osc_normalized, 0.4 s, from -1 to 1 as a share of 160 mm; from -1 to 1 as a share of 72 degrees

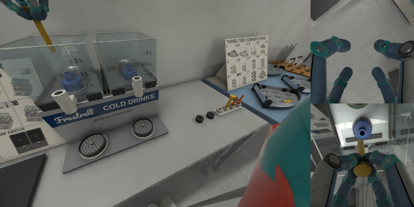R 527 -28 1109, 1 0 -100, -93 -37 -1, 7, tips 0 -10 123, 10 0 123, 0 10 124, -10 0 123. L 272 429 943, 1 0 -100, 0 -100 0, 45, tips 0 30 123, 29 0 123, 0 -29 123, -29 0 123. Base. Head -38 40. Camera 143 -52 1103, 60 -47 -64, -62 -79 0

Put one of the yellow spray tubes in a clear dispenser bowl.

[0.002, 0.006, -0.262, 0.000, 0.000, 0.000, 1.00, 0.000, 0.000, 0.000, 0.000, 0.000, 0.000, 0.000, 0.000, 0.000, 0.000, 0.000, 0.000, 0.000, 0.000, 0.000, 0.000, 0.000, 0.000, 0.27, 0.000, 0.000, 0.000, 0.000, 0.000, 0.000, 0.000, 0.000, 0.000, 0.000, 0.000, 0.000, 0.000, 0.000, 0.000, 0.000, 0.000]
